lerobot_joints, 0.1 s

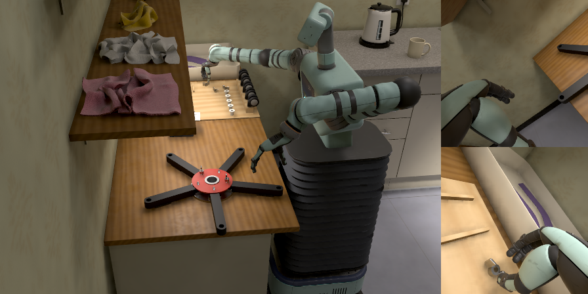R joints 27 70 -5 48 61 -69 65, 449 -763 52, 0 0 -100, 38 -93 0, 26, tips 13 20 104, 20 59 105, 5 59 105. L joints 63 142 -57 125 -81 51 -172, 361 469 312, 0 0 -100, -98 -18 0, 81, tips 13 10 103, 18 -89 104, 3 -90 105. Torso joints 213. Base. Camera 634 1624 1123, -9 -84 -54, -99 11 0
{"right_j1.pos": 27.4, "right_j2.pos": 70.3, "right_j3.pos": -5.2, "right_j4.pos": 47.7, "right_j5.pos": 61.1, "right_j6.pos": -68.8, "right_j7.pos": 65.1, "right_grip.pos": 33, "right_thumb_x.pos": 12.5, "right_thumb_y.pos": 20.0, "right_thumb_z.pos": 104.0, "right_index_x.pos": 20.1, "right_index_y.pos": 58.6, "right_index_z.pos": 105.2, "right_middle_x.pos": 5.3, "right_middle_y.pos": 59.2, "right_middle_z.pos": 105.1, "left_j1.pos": 62.8, "left_j2.pos": 141.9, "left_j3.pos": -56.8, "left_j4.pos": 125.0, "left_j5.pos": -81.5, "left_j6.pos": 50.9, "left_j7.pos": -172.4, "left_grip.pos": 100, "left_thumb_x.pos": 12.7, "left_thumb_y.pos": 10.4, "left_thumb_z.pos": 103.3, "left_index_x.pos": 17.8, "left_index_y.pos": -89.1, "left_index_z.pos": 104.3, "left_middle_x.pos": 3.4, "left_middle_y.pos": -89.5, "left_middle_z.pos": 105.2, "t1.pos": 212.7, "forward.pos": 0.0, "left.pos": 0.0, "turn_left.pos": 0.0}

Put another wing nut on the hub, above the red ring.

{"right_j1.pos": 27.2, "right_j2.pos": 70.3, "right_j3.pos": -5.1, "right_j4.pos": 48.4, "right_j5.pos": 61.1, "right_j6.pos": -69.2, "right_j7.pos": 65.8, "right_grip.pos": 33, "right_thumb_x.pos": 12.7, "right_thumb_y.pos": 19.8, "right_thumb_z.pos": 103.8, "right_index_x.pos": 20.1, "right_index_y.pos": 58.6, "right_index_z.pos": 105.1, "right_middle_x.pos": 5.3, "right_middle_y.pos": 58.6, "right_middle_z.pos": 105.4, "left_j1.pos": 62.8, "left_j2.pos": 142.0, "left_j3.pos": -56.8, "left_j4.pos": 125.0, "left_j5.pos": -81.5, "left_j6.pos": 50.9, "left_j7.pos": -172.4, "left_grip.pos": 100, "left_thumb_x.pos": 12.7, "left_thumb_y.pos": 10.3, "left_thumb_z.pos": 103.3, "left_index_x.pos": 17.8, "left_index_y.pos": -89.0, "left_index_z.pos": 104.3, "left_middle_x.pos": 3.4, "left_middle_y.pos": -89.5, "left_middle_z.pos": 105.3, "t1.pos": 212.7, "forward.pos": 0.0, "left.pos": 0.1, "turn_left.pos": 0.0}
